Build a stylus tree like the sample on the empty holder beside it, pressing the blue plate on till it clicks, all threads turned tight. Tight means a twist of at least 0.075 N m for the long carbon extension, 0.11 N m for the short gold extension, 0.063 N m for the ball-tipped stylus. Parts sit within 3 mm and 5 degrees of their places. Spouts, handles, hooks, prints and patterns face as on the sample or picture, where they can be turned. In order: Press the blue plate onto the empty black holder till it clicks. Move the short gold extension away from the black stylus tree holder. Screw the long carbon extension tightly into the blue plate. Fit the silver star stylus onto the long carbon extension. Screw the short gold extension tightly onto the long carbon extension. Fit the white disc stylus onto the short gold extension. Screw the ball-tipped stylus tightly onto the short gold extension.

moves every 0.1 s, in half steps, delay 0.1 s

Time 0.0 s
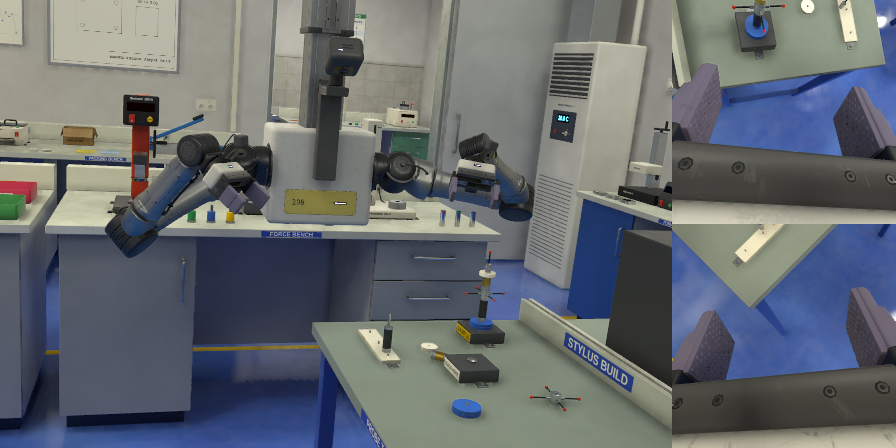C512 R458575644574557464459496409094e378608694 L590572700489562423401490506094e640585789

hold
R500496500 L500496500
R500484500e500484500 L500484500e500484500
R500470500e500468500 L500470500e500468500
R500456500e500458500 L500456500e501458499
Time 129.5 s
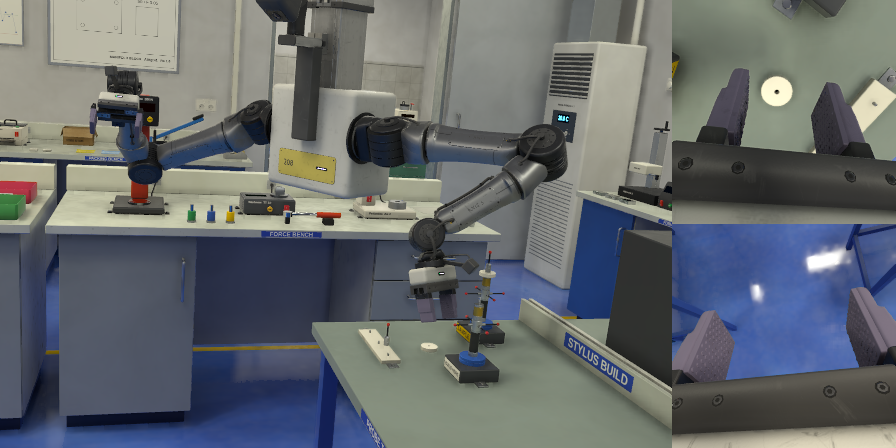C512 R366545694513557419402496482094e361578788 L563628624524592470421500438053e616536655

L500534503493488493500
L501514501
hold
hold
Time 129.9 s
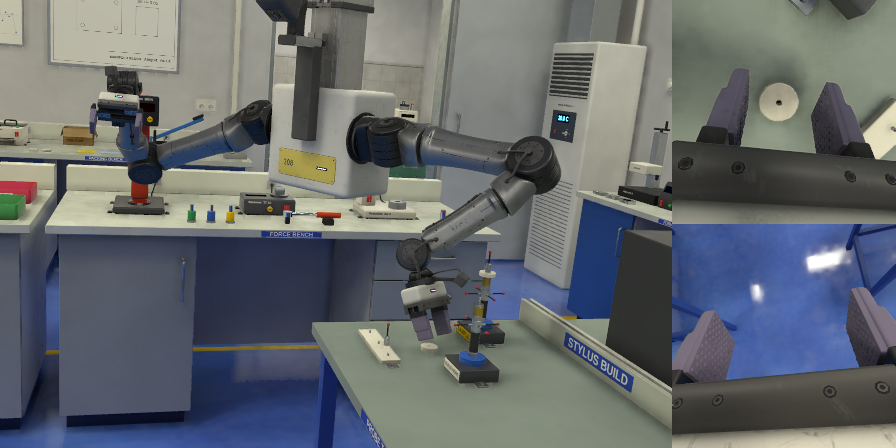C512 R366545694513557419402496482094e361578788 L563636625531589466427500431053e609541646

L500504500
L501510499
L500520500501500501500
L500526500
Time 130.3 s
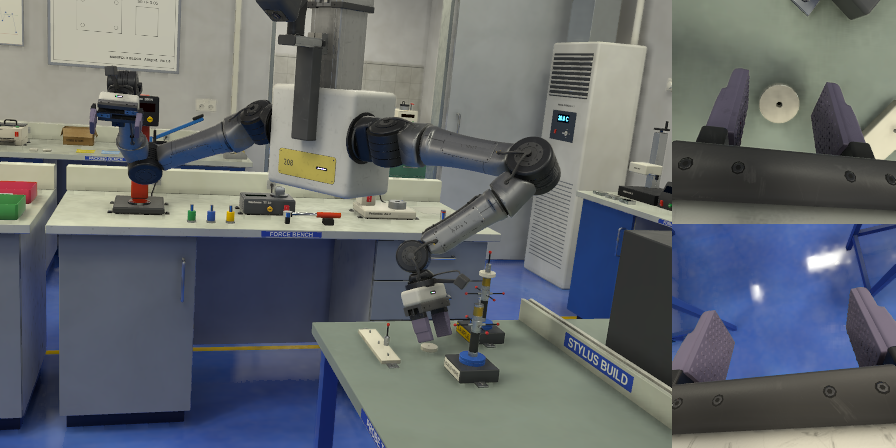C512 R366545694513557419402496482094e361578788 L563638625531589467427500431053e609542645

L500524500
L501516501
hold
L500502500
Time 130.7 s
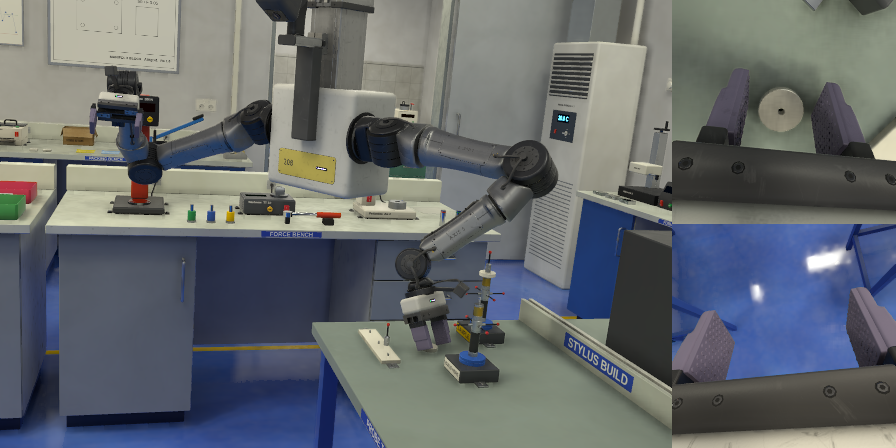C512 R366545694513557419402496482094e361578788 L563642626531589467427500431053e607543642

hold
L500500500500500500469
L500500500
hold
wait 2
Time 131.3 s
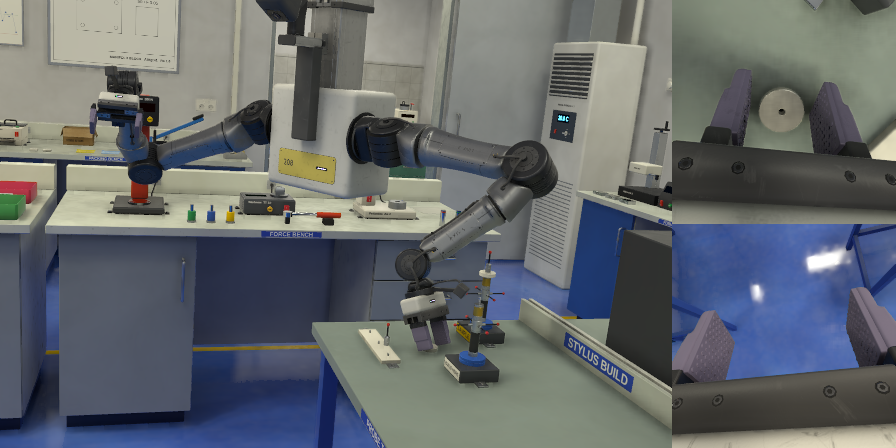C512 R366545694513557419402496482094e361578788 L563642626531589467427500431050e606543642

hold
hold
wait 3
L500492500
L500480500
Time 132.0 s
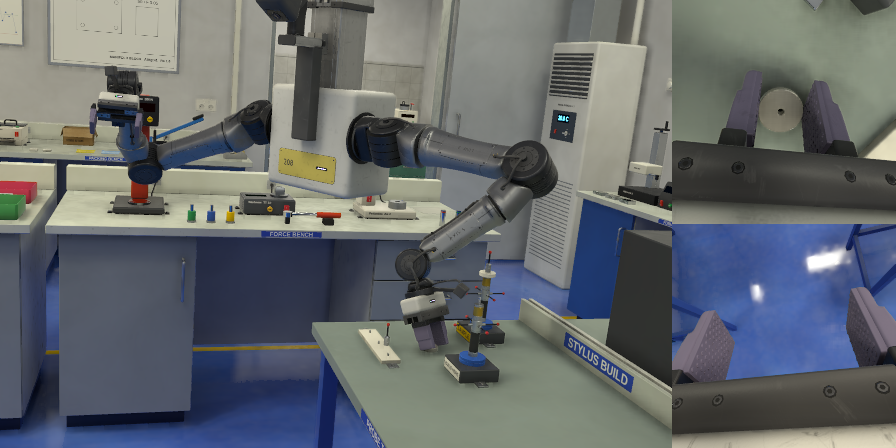C512 R366545694513557419402496482094e361578788 L563642626531589467427500431036e606543642

L503456497
L504432493
L511414483e541472564
L516408473e544474572
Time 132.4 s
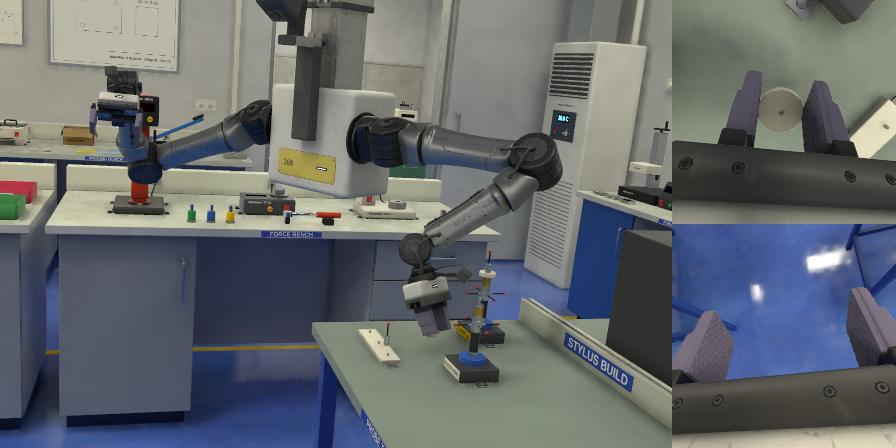C512 R366545694513557419402496482094e361578788 L563631625531589467427500431036e611540648

L521410465e538476569
L527416456e525482557
L531420446e523482548
L535426439e513490535
